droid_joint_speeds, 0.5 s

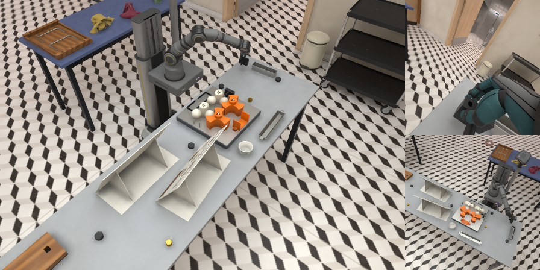R joints -15 37 30 83 27 55 -63, 370 376 86, -28 0 -96, -4 100 1, 17, tips 12 23 104, 21 52 106, 6 53 105. Torso joints 470. Base. Camera 1273 -1234 1334, -41 52 -75, 79 62 1

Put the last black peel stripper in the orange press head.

[0.35, -0.44, -0.09, 0.43, 0.26, -0.22, 0.17, 0.98, 0.000, 0.000, 0.000, 0.000, 0.000, 0.000, 0.000, 0.000, 0.000, 0.000, 0.000, 0.000, 0.000]
